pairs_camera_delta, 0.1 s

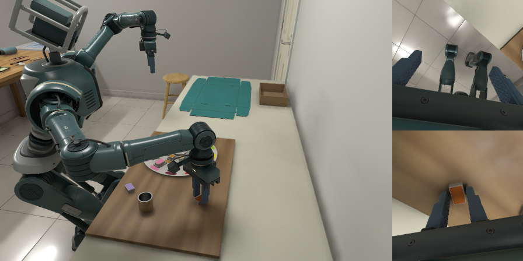R 14 196 826, 0 88 48, -63 -38 68, 28. L -207 -295 1264, -1 87 48, 24 47 -85, 110. Base. Camera 607, 1 -87 -48

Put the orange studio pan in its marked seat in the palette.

R: position x=-1 y=+3 z=+3 rotation rx=+0.0 ry=+0.0 rz=-0.1 | L: position x=+0 y=+0 z=+0 | base forward=+0 left=+0 turn_left=+0.0
